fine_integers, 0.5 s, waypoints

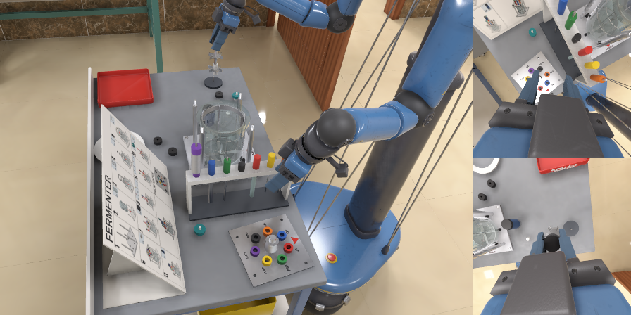R 497 -320 215, 38 -1 -93, -1 -100 0, 29. L 475 300 224, 33 -27 -91, -64 -77 0, 50. Base. Camera 772 900 959, -21 -66 -72, -97 23 7
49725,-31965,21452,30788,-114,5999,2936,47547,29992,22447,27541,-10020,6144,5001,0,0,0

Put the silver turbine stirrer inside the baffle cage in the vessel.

51385,-20148,26220,30853,50,6028,0,47515,30017,22510,27541,-9988,6160,5001,-63,23,2
